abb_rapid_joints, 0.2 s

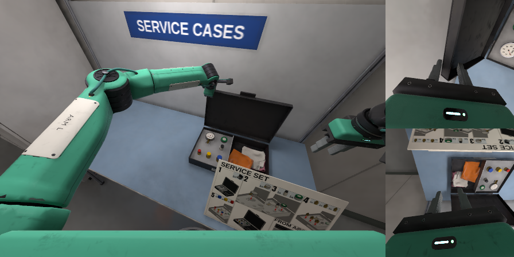R joints 112 93 -89 138 -83 100 -124, 365 -410 391, 19 -3 -98, 18 98 0, 39. L joints 97 1 -102 60 -109 52 -40, 810 -119 331, 62 -23 -75, -70 27 -66, 39. Torso joints 780. Base. Head 0 46. Camera 135 -3 722, 70 0 -72, 0 -100 0
T_ROB_R: MoveAbsJ [111.8,92.8,-88.8,138.5,-82.9,99.7,-123.7], vmax, fine, tool0;
T_ROB_R: g_MoveTo 38.8;
T_ROB_L: MoveAbsJ [96.7,0.5,-102.4,60.3,-108.9,51.9,-40.3], vmax, fine, tool0;
T_ROB_L: g_MoveTo 38.6;
Set_torso [779.9];
Set_base [0.0,0.0,0.0];
Set_head [0.0,45.7];

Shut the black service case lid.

T_ROB_R: MoveAbsJ [111.9,92.7,-88.8,138.4,-82.8,99.8,-123.7], vmax, fine, tool0;
T_ROB_L: MoveAbsJ [97.4,2.7,-102.8,65.4,-109.5,53.1,-37.5], vmax, fine, tool0;
T_ROB_L: g_MoveTo 34.9;
Set_base [0.0,-0.2,0.0];
Set_head [0.1,45.7];
